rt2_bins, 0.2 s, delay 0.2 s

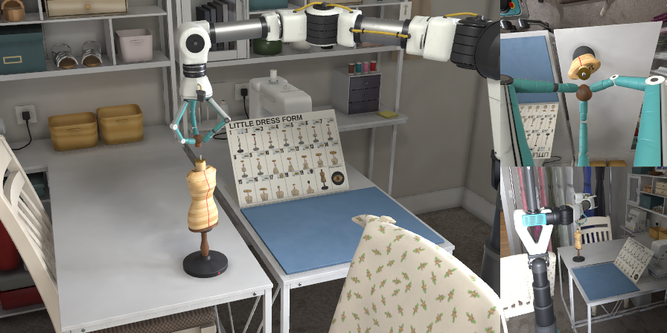R 649 -485 1115, 0 0 -100, 83 -56 0, 23, tips 0 -17 166, 15 10 166, -16 9 166. Base. Camera 1000 980 1698, -30 -87 -39, -95 33 -1

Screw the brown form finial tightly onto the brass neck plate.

0 128 136 123 128 128 128 243 128 128 128 128 128 128 128 128 128 128 128 128
